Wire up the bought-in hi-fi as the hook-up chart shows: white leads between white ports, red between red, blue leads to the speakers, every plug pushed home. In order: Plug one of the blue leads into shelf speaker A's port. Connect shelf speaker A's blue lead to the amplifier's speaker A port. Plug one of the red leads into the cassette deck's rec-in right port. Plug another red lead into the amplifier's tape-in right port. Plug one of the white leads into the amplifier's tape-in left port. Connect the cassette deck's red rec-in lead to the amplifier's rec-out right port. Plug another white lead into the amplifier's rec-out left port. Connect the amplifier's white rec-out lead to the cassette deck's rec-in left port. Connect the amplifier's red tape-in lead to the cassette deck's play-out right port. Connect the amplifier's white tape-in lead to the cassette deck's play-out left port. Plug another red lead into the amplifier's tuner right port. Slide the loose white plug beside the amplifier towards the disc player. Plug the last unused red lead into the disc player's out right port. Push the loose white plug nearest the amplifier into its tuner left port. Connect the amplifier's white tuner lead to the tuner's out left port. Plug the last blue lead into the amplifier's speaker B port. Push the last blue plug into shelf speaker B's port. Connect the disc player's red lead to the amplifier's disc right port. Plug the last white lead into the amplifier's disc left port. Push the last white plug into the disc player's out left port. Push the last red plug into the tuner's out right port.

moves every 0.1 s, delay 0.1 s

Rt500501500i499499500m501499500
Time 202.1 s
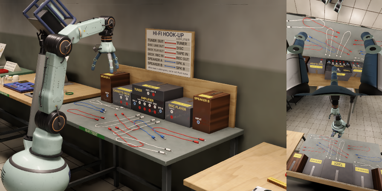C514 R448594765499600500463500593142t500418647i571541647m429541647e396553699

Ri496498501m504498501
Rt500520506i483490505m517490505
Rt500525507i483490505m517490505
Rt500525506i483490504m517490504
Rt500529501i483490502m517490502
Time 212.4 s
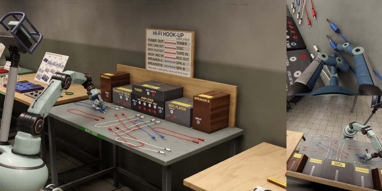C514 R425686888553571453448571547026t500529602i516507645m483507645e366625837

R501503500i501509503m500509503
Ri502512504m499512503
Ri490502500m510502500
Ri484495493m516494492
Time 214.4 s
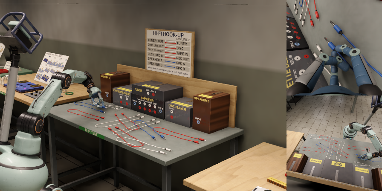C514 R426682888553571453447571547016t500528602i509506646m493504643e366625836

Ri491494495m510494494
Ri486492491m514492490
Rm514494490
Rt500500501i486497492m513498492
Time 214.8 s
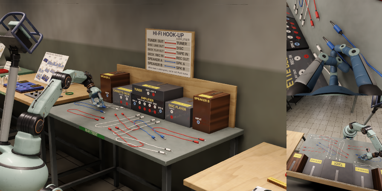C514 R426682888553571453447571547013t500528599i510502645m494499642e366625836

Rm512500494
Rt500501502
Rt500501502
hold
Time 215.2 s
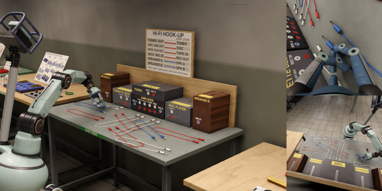C514 R426682888553571453447571547013t500528601i510501645m494498641e366625836

hold
hold
R500493500
R499486501500497500500
R495479507500489500500
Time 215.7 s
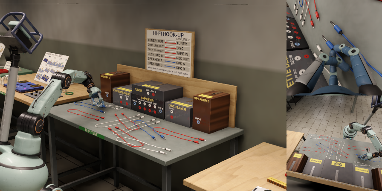C514 R426680888553571453447571547014t500529602i510501645m494499641e366623836

R491476514500480500500
R487479520500471500500
R486485523500466500500
R486490524500464500500
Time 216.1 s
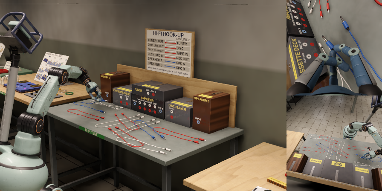C514 R422671896566570473434571526014t500529602i510501645m494499641e360611828

R486494525500463500500
R486498525501462500500
R485501525501462500500
R486503524500463500500
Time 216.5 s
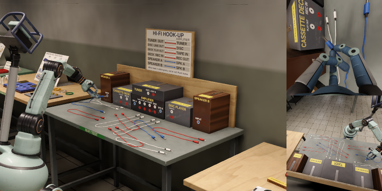C514 R416669908570570512431571487014t500529602i510501645m494499641e358600817

R489505525500464501500
R498509527500469501500
R508512527501477500500
R513511521501486500500
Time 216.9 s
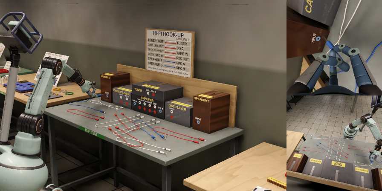C514 R412672920556571543445571456014t500529602i510501645m494498641e360599814

R512508512
R507504506
R503502502
hold
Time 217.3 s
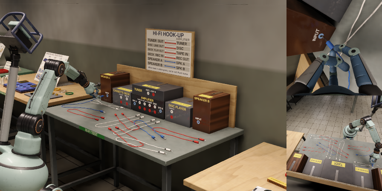C514 R416675925552571548448571452014t500529602i510501645m494498641e362601816

hold
hold
R500501504
R499502507
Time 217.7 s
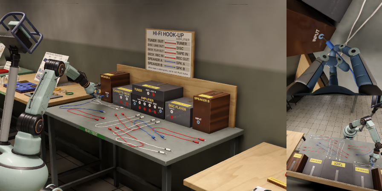C514 R416675925552571548448571452014t500529602i510501645m494498641e362601817

R500503507
R501503505
R502503504
R501503504
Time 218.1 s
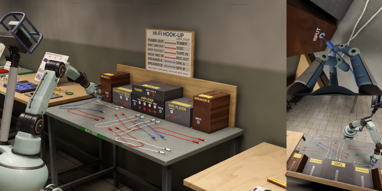C514 R416676928552571548448571452014t500529602i510501645m494498641e362603819

R501504504
R502503503
R505498501
R506493500
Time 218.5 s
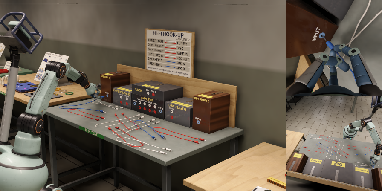C514 R417677929552571548448571452014t500529602i510501645m494498641e363604820

R504495499
R502498499
hold
hold
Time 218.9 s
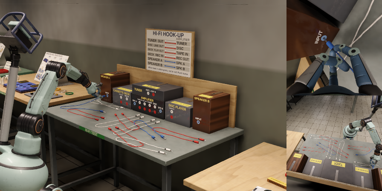C514 R418676929552571548448571452014t500529602i510501645m494499641e363604820

R503499502
R506499505
R507498506
R508497506t500499498
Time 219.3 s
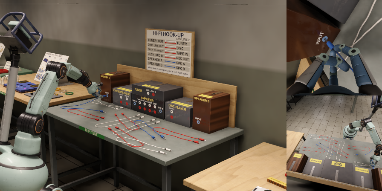C514 R420675930552571548448571452014t500529602i510502645m494500642e364606821

R510497507500500500500m512497493
R509497508
R511497509500500500500t500500499i486495492m512493492
R513498509i486493492m512490491
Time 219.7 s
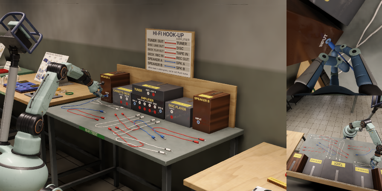C514 R422674933551571548448570452016t500528600i510506646m494506643e365608823

R513500509t500500501i486493492m512491492
R510500508
Rt500500502
hold
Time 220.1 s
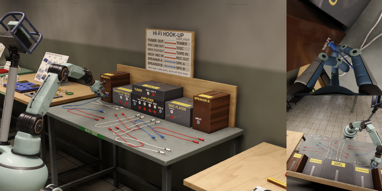C514 R424673935551572548448570451018t500528601i510509646m494509643e366610825

R506503504
R503504501
R500505499
R498505497
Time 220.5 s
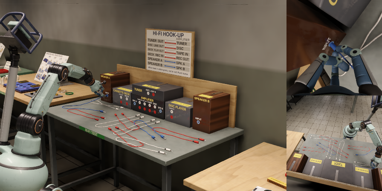C514 R424674934551571548448570451016t500528602i510505646m493506643e365609824

R498504496t500500498i487496493m513494492
R497503496t500500499i488499494m513497493
Ri489501495
Rt500500501i490500495m514500493
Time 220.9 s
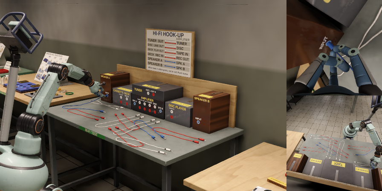C514 R423675933552571548448571452012t500528601i507500644m493500642e365608823

Ri490499495
Rt500500502
Rt500500501i508505501m494504501
Rt500500498i507505500m493504500
hold
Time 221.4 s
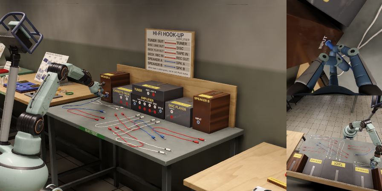C514 R423675933552571548448571452014t500528602i509500643m492501642e365608823

Ri508505500m493504499
Ri506505502m493506502
Ri503505503m496505504
Rt500500501m499504504
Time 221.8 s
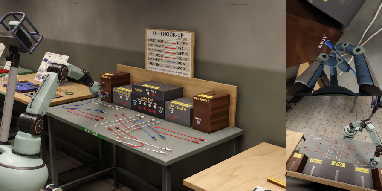C514 R422675933552571548448571452027t500528600i518507644m483507643e365608823

hold
Rt500500502i499501501
Rt500500502
hold
Ri499500500
hold
R499499499
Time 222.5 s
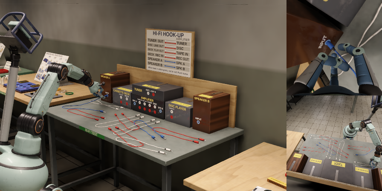C514 R422675933552571548448571452028t500528603i517510647m483509646e365608823

R496495497
R493490492500501500500
R488484483500506500500
R485482474500513500500
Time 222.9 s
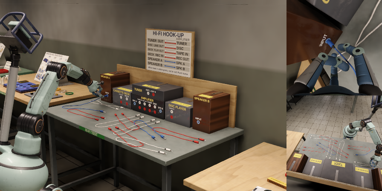C514 R419671929553571546446571454028t500528603i517510647m483509646e363604819

R488489468500523500500
R495498465500533500500
R498503465500537500500
R499503465499538500500
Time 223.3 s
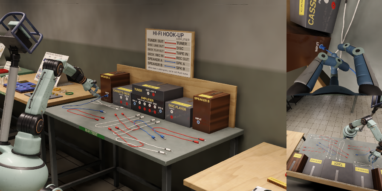C514 R417669913568571521432571481028t500528603i516510647m483509646e358601818

R500503464499538500500
R500504465499538500500
R500507464499538501500
R500510465500538501500
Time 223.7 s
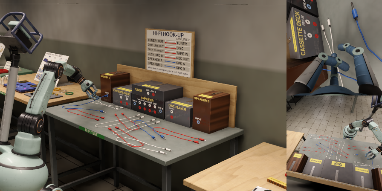C514 R416670897568571481432570519028t500528603i516510647m483509646e358607825

R501512467500535500500
R501513472499530500500
R501510480499522500500
R500507487499514501500
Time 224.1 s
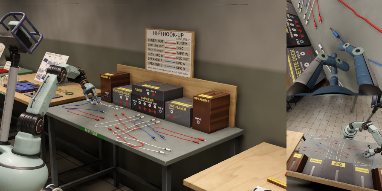C514 R416675884554571455446570547028t500528603i516510647m483509646e362614830

R500504494499507501500
R500502498
hold
hold
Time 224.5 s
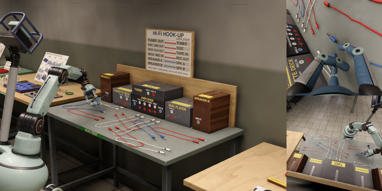C514 R416676882550571451449570549028t500528603i516510647m483509646e363615831

R503502497
R507506493500499499500
R512511488500497499500
R515515484500497500500
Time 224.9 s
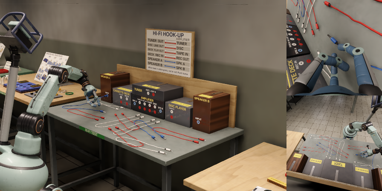C514 R419678879552570452448571548028t500528603i516510647m483509646e364613829

R512517487500498500500
R507517492
R504513496
R502509498
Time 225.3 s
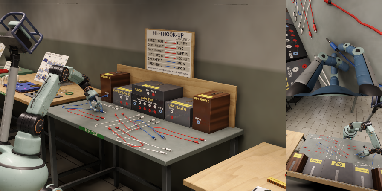C514 R423685875553570453448571547028t500528603i516509646m483509646e366612827

hold
R500504500i501504502m500503502
Ri503507503m500506503
Ri504511503m500508503
Ri490501501m510501501
